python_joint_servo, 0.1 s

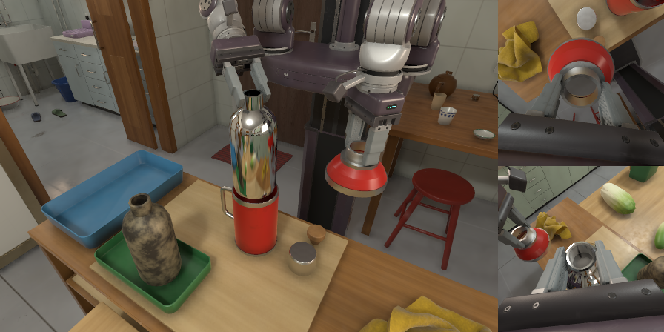R joints -5 6 29 118 108 40 33, 455 -16 420, 47 66 -59, 82 -58 0, 41. L joints 0 11 29 108 0 32 136, 391 188 329, 0 0 -100, -69 -72 0, 53. Torso joints 906. Base. Camera 902 267 627, -68 -45 -57, -54 84 -2
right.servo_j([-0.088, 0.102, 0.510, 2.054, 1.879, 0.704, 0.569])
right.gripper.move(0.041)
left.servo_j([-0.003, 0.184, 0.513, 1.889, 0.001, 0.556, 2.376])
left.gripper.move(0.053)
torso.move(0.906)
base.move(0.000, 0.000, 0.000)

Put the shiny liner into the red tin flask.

right.servo_j([-0.088, 0.121, 0.544, 2.040, 1.917, 0.715, 0.518])
right.gripper.move(0.033)
left.gripper.move(0.043)
